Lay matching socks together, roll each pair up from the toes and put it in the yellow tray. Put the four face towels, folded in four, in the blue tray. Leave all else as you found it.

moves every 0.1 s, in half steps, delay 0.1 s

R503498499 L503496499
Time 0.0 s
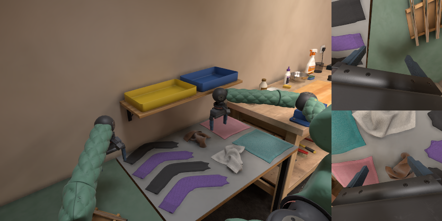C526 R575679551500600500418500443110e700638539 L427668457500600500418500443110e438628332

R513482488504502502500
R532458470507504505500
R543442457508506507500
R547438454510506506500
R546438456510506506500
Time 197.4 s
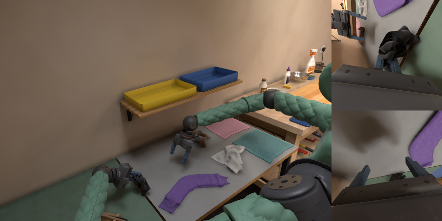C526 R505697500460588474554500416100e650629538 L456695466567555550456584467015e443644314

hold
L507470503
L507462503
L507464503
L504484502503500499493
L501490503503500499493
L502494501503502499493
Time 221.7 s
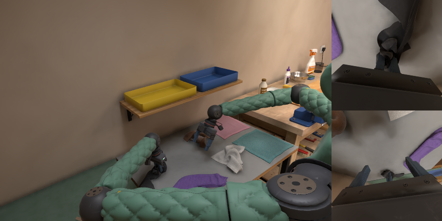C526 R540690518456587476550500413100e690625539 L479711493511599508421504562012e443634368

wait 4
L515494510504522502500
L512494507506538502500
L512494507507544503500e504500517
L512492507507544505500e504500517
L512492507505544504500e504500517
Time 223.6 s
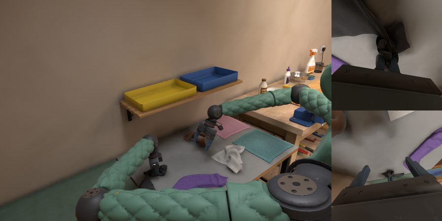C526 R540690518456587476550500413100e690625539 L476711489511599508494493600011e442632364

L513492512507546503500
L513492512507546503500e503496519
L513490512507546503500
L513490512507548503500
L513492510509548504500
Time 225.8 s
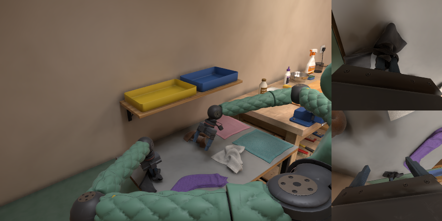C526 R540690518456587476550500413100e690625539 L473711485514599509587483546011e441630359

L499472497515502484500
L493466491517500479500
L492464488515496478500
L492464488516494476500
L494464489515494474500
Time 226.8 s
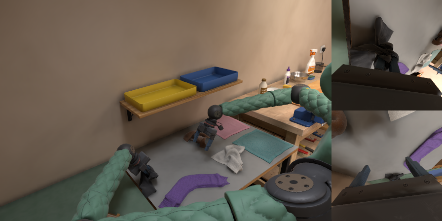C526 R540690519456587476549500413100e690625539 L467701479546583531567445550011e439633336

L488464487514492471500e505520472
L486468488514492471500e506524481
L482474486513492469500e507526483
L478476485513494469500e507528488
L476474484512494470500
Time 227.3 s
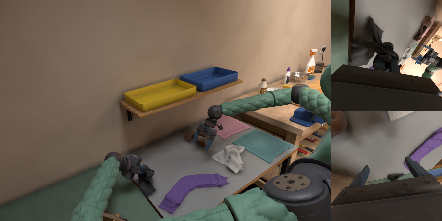C526 R540690519456587476550500413100e690625539 L463695475563565543546425548011e440637327

L476476484512494470500e511542489
L476476484513492469500e513550488
L475478481513492469500e517558490
L476476484511494472500e517556494
L486480488508496481500
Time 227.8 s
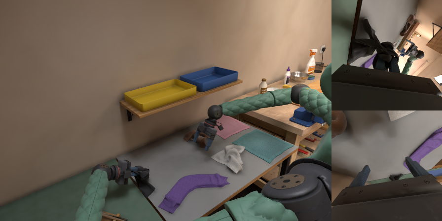C526 R540690519456587476550500413100e690625539 L457691471575542552520412542011e443646320

hold
hold
hold
hold
hold
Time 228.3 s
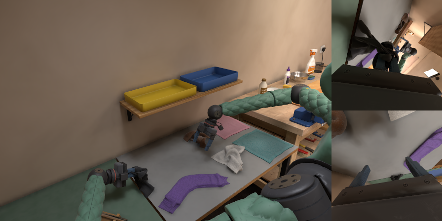C526 R540690519456587475550500413100e690625539 L455690469577534554512409541011e445650318

hold
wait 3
L500482500
L501474503e503516514
Le504520517
hold
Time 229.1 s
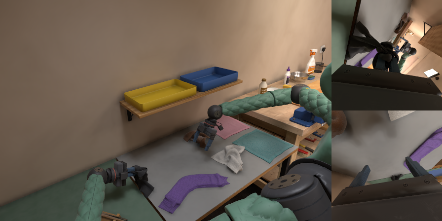C526 R540691519456587476550500413100e690625539 L455688469577534553512410541011e445650318

hold
L500484500
hold
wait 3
L499478502
L501470503
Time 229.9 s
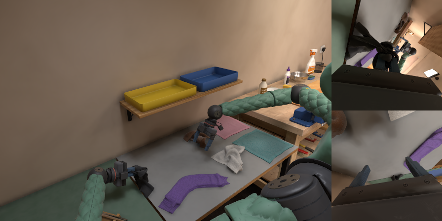C526 R540690519456587476550500413100e690625539 L455688469577534553512410541011e445651318

hold
hold
hold
hold
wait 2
L499472502e503520519
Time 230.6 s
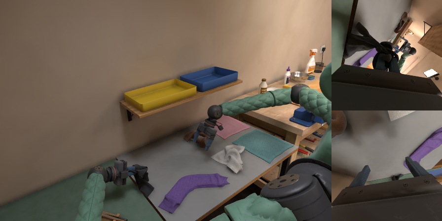C526 R540690519456587476550500413100e690625539 L456687469577534553511410542011e445651318

L499464502e505522515
Le502516516
L497470503
hold
hold
hold
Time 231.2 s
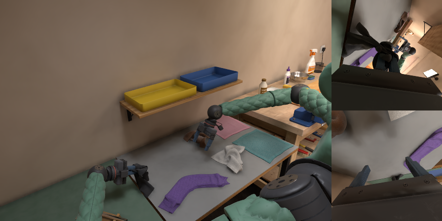C526 R540690519456587476550500413100e690625539 L456686469578535553511410542011e446653317

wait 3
L498466504
L498458504e501512518
Le503514519
hold
hold
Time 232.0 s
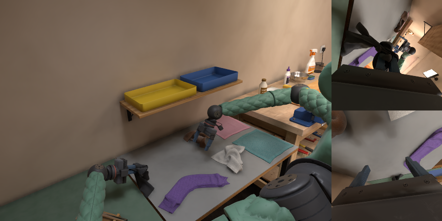C526 R540690519456587475550500413100e691625539 L456685469578535552511410543011e446654317

hold
hold
L496458505
L498452506e501512518
L496452505e501512518
Le499508519
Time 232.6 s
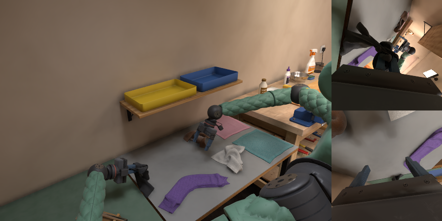C526 R540691519456587475550500413100e691625539 L456684469578535552511411544011e447655317

hold
hold
hold
hold
L495450507
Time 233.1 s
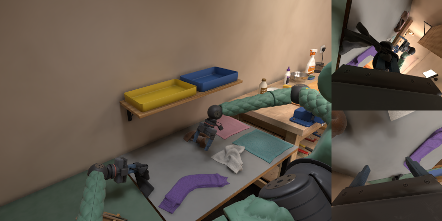C526 R540690519456587476550500413100e691625539 L456684469578535552511411544011e447655317

L497444507e502512520
L496444505
hold
L494448504513500505495
hold
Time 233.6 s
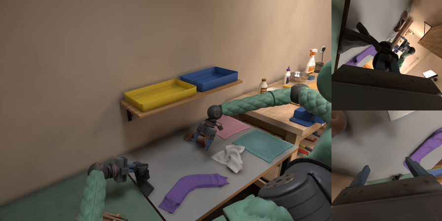C526 R540691519456587475550500413100e691625539 L457683469578536552511411545010e447656317

L493450506
hold
hold
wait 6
L491466505e507526520
L488482502e513542520
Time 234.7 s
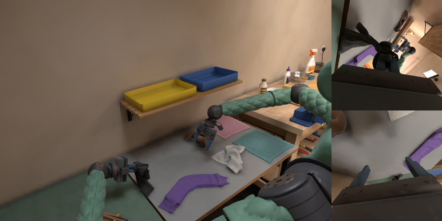C526 R540691519456587475550500413100e691625539 L457683469578536551512411545010e447656318

L488494502512498503500e513540520
L490502503509496504500e508524518
L494500509504490510500e501506509
L498496514499480519500e494490500
L501492518494476521500e491480494
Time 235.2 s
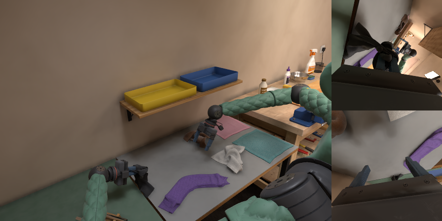C526 R541690518456587476550500413100e691625539 L456688470574538555513411544010e449661317

L503492519493476523500e492480499
L504492517493476523500e491476501
L507492516493476523500e490476503
L505490515491476522500e489474506
L505492515491476522500e489476511
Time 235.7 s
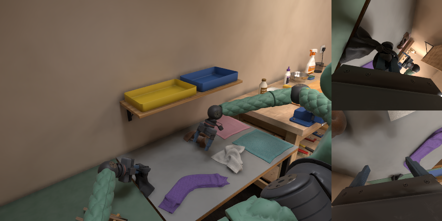C526 R540691519456587475550500413100e690625539 L457690474553556564518419555011e447654313

L505492515492476525500e490478513
L504492517492474525500e491480518
L496492516491472518500e492486525
L487492516488472513500e492492529
L481494516487472510500e493496534
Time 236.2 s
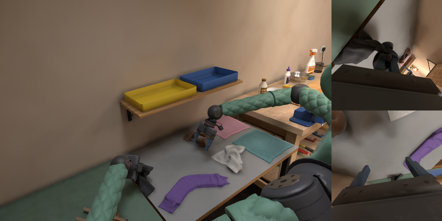C526 R540691519456587476550500413100e690625539 L457692478528569567516428567011e445648314

L481498516487470510500e494500536
L481498516487470510500e495502539
L481498516487470510500e496506542
L479496515487470510500e496508546
L480498513485470509500e498510549
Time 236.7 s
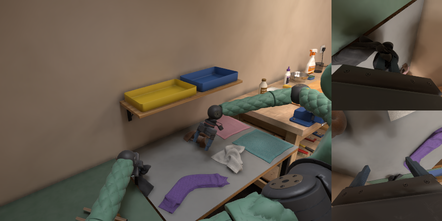C526 R540691519456587476550500413100e690625539 L452695481507578562501438578011e444647320

L481498514485470509500e499512551
L481498514487470510500e499510556
L480498513485470509500e499510556
L480498513486470507500e500512558
L478502506488472504500e502512548
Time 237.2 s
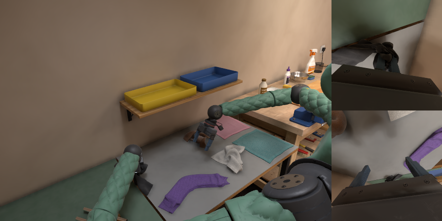C526 R540691519456587476550500413100e690625539 L447698484488586550482448584010e443649329

L475504498488472502500e502510542
L471506492489470500500e503508536
L473508491488470497500e503510536
L473508491489472495500e503510536
L473510493488472497500e503510540
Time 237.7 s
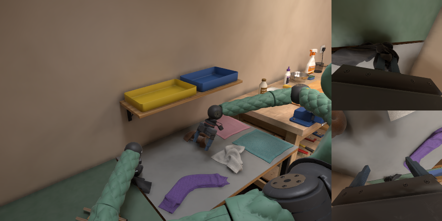C526 R540690519456587476550500413100e690625539 L441702483479591536459458581010e444651336

L473510491488470497500e504510538
L473510491488470497500e504508538
L473512491489472495500e504510538
L475510492491474496500e505510536
L483504493494482500500e504508528
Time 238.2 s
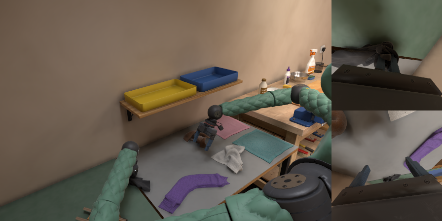C526 R541691519456587476550500413100e690625539 L434707481476595522437468571010e444653342

L493496497e504506523
Le502504516
hold
L496494500
L491494505
L488494508
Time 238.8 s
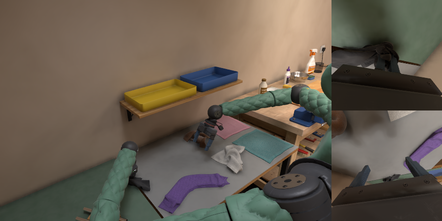C526 R541690519456587476550500413100e690625539 L433708480475595519433469568010e445653343

L487494510
L487492510
L488490508
hold
hold
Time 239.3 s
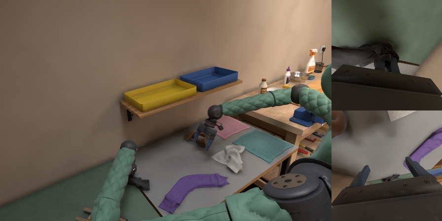C526 R541690519456587475550500413100e690625539 L432708482476595518433470567010e445654345

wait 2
L489492506
L485492509
L482490512
L482488512
L485488509
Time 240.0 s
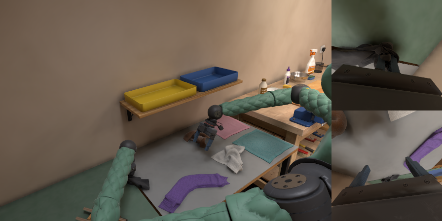C526 R541690519456587476550500413100e690625539 L431709484476595518432470567010e445654347

L492492503
hold
hold
hold
hold
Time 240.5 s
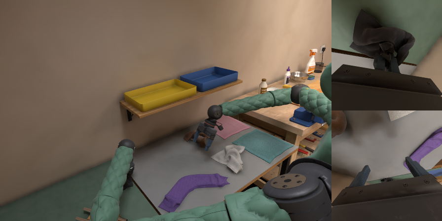C526 R540690519456587476550500413100e690625539 L428708485475595518434469568010e445653348

hold
L498496504
L494496509
L494496510
L494502510
L495502507
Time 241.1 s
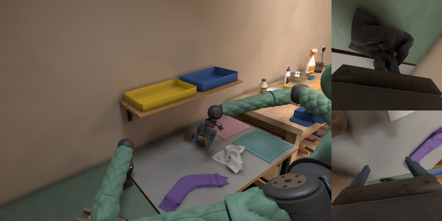C526 R540690519456587476550500413100e690625539 L427708486475595518434469568010e445653349

hold
hold
hold
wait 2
L501498498
hold
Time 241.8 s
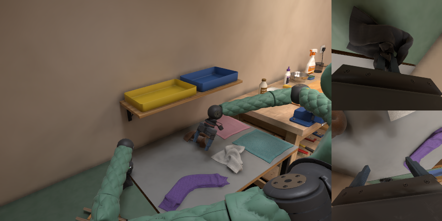C526 R540690519456587476550500413100e690625539 L426709487475595518434469568010e445654350

hold
hold
L498496504
L495496507
L494496510
L494496510
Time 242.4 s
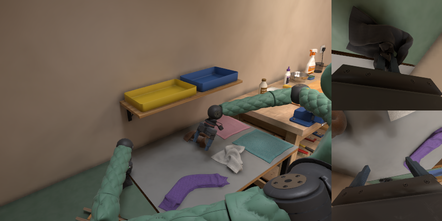C526 R540690519456587476550500413100e690625539 L425709488475595518434469568010e445654351

hold
hold
hold
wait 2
L498498504
L494498509
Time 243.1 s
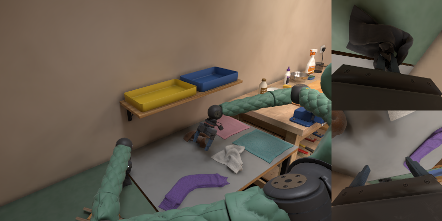C526 R540690519456587476550500413100e690625539 L424709489475595518434469568010e446654352

L492496510
L492494510
hold
hold
L503496499
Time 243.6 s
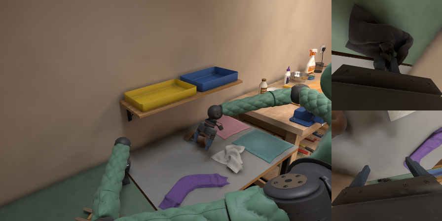C526 R540690519456587475550500413100e690625539 L422709492475595518434469568010e446654355

hold
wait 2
R503478497497500503500 L510468485495494491500
R504458495495502507500 L519440469492490484500e493478506
R505446493496502509500 L524424462490488481500e491470507
R504448491496502509500 L525426460489488480500
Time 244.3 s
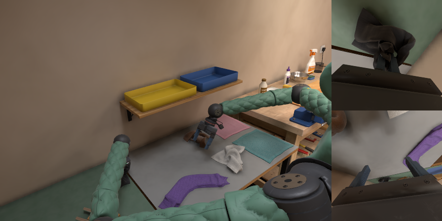C526 R541687518454585474549500413100e692624539 L424703489479597515430475566010e445651354

R503448493494502509500 L527424461489488480500
R502452494494502509500 L524428462489488480500
R502448494496502509500e504492500 L524426462487488480500
R503450493496502509500e504492500 L525428465489488480500
R503456493495502507500e500496500 L537428474492484488500
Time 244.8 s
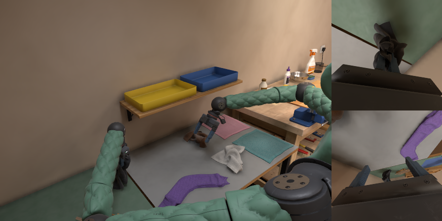C526 R541674517447580472547500412100e696622539 L430685479495600504420493560010e443645351

R503466493496502505500e496500500 L546434482496480494500
R500468494498500506500 L552438489499480497500
R500468494498500506500 L552436489500480500500
R500468494498500506500 L554434490500480500500e497480514
R500470494498502506500 L552438489499480497500e492458510
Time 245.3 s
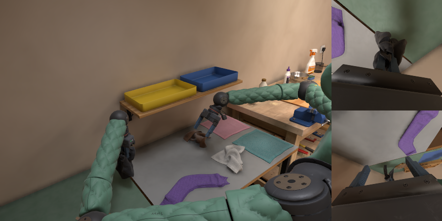C526 R541664515443577470546500411100e699620538 L441668474499600501411499546010e441641350

R501470492498502506500 L552438489499480497500e491450511
R501468492498500506500 L552438489500480500500e492450510
R499468493496500505500 L555438488500480500500e493450508
R499468493496500505500 L553436487501480498500e494444510
R500470494498500506500 L550438488499480497500e497460514
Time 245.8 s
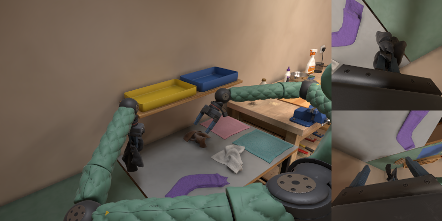C526 R540657514439573469546500411100e700619538 L455653471499600501405499530010e439627349

R500470494498500506500 L548440489498480499500e498460516
R502480496 L533462494500488500500e500474517
L514482497500494500500
R501498498
hold
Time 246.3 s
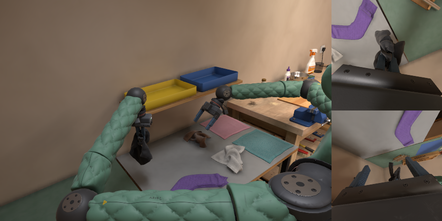C526 R540652513437571468545500411100e701618538 L464642469500600500402500518010e438618349

hold
hold
R503496497
hold
hold
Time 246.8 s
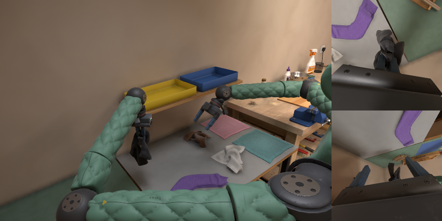C526 R540652513437571468545500411100e701618538 L464642469500600500402500518010e438618349

R501498498
hold
hold
hold
hold
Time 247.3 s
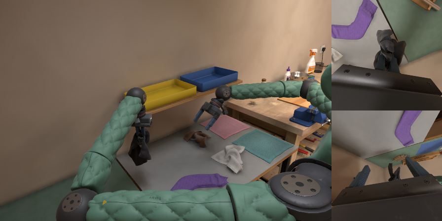C526 R540652512437571468545500411100e701618538 L464642469500600500402500518010e438618349

hold
hold
hold
hold
hold
